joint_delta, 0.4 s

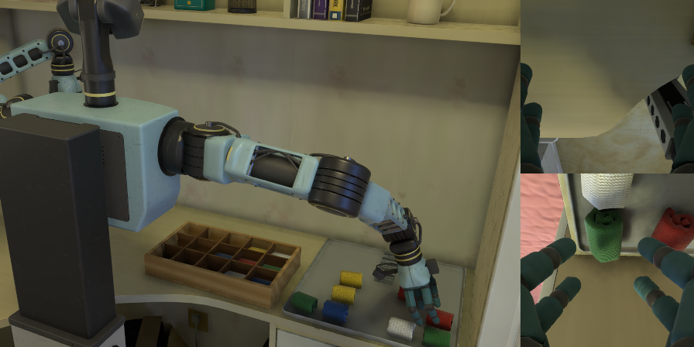R joints 83 101 -117 90 61 -54 2, 289 -683 93, 2 -42 -91, 100 6 0, 47, tips 19 -32 131, 19 31 131, -19 31 131, -19 -31 131. L joints 130 91 -99 130 -69 114 -46, 311 340 394, 0 0 -100, 0 -100 0, 112, tips 19 66 131, 19 -66 131, -19 -66 131, -19 66 131. Torso joints 762. Base. Camera -772 -703 808, 86 36 -37, 40 -92 3

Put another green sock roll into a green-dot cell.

R496494501472513515480501t500500500i500500500m500500500r500500500 B500500500
